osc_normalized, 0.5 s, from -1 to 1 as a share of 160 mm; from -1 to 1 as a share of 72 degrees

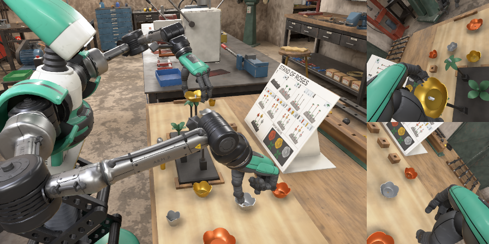R 551 -405 165, 1 0 -100, 90 44 1, 21, tips 15 22 125, 15 72 126, 6 43 74, -10 41 66, -21 39 59. L 496 8 253, 3 1 -100, -62 79 -1, 69, tips 16 -5 124, 24 -89 125, 6 -88 125, -10 -42 59, -22 -41 53. Base. Camera 360 -895 598, 9 89 -44, 99 -12 -4

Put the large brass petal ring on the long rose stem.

[0.000, 0.000, 0.000, 0.000, 0.000, 0.000, -1.00, -0.005, -0.216, -0.008, 0.052, 0.210, -0.007, 0.001, 0.354, 0.322, 0.000, 0.000, 0.000, 0.000, 0.000, 0.000, 0.000, 0.000, 0.000, 0.000, 0.000, 0.000, -0.13, 0.000, 0.000, 0.000, 0.000, 0.000, 0.000, 0.000, 0.000, 0.000, 0.000, 0.000, 0.000, 0.000, 0.000, 0.000, 0.000, 0.000, 0.000]
